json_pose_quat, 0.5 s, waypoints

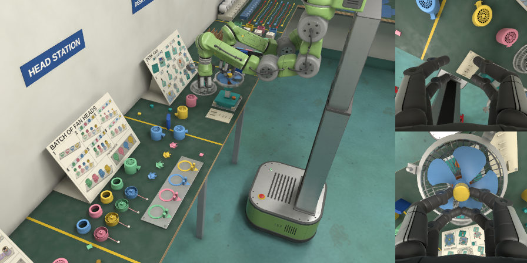R 483 -30 186, 0 -4 -100, 34 94 -4, 20, tips 19 -17 146, 18 19 146, -18 6 141, -18 -5 141. L 526 215 219, 0 0 -100, 50 -87 0, 39, tips 18 28 146, 18 -27 147, -18 -28 146, -18 28 147. Base. Camera 3 1636 1197, 28 -72 -64, -92 -38 3
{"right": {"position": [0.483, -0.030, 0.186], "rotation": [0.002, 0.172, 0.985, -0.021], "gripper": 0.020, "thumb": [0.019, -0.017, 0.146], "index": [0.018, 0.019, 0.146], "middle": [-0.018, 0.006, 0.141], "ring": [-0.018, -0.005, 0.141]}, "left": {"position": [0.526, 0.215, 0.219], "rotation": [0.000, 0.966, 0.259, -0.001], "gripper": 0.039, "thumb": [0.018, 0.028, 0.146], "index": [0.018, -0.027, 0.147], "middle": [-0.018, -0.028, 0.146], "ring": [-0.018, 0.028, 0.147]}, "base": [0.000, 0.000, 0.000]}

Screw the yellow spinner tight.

{"right": {"position": [0.469, -0.041, 0.187], "rotation": [-0.009, 0.623, 0.782, -0.019], "gripper": 0.005, "thumb": [0.019, 0.004, 0.136], "index": [0.018, -0.013, 0.131], "middle": [-0.018, -0.011, 0.132], "ring": [-0.018, 0.012, 0.132]}, "left": {"rotation": [0.000, 0.966, 0.259, 0.000], "thumb": [0.018, 0.027, 0.147], "ring": [-0.018, 0.028, 0.146]}}
